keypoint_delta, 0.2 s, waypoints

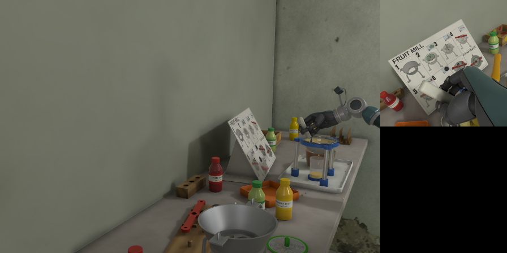R 455 324 1483, -78 56 -27, -31 2 95, 0, tips 17 39 122, 23 55 124, 4 53 122, -8 30 85, -21 40 96. Base. Camera 540, 0 20 98, 100 1 0

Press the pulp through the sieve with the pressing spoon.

R500504500498497502500497493t502522489i497488495m501495497r499505508l501500499 B500500500
